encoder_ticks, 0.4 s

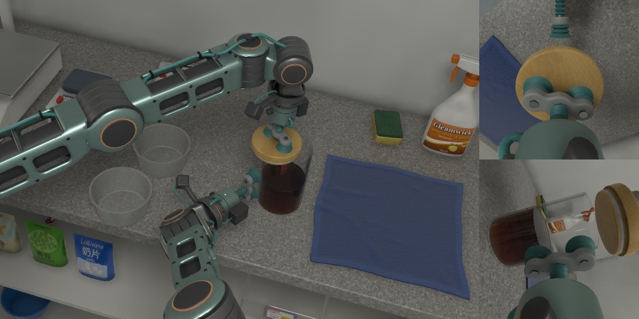R joints 97 -14 57 70 12 65 46, 689 189 1060, 97 26 0, 0 0 100, 0. L joints 110 -1 1 18 -25 -92 27, 740 200 1152, 0 0 -100, 0 100 0, 0. Torso joints 709. Camera 181 -504 1981, 40 59 -71, 87 -49 8
3146,1883,2693,2846,2182,2793,2572,0,3296,2037,2063,2249,1762,996,2353,0,709

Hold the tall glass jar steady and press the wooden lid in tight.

3145,1882,2688,2833,2177,2782,2572,0,3292,2036,2065,2239,1774,991,2343,0,709
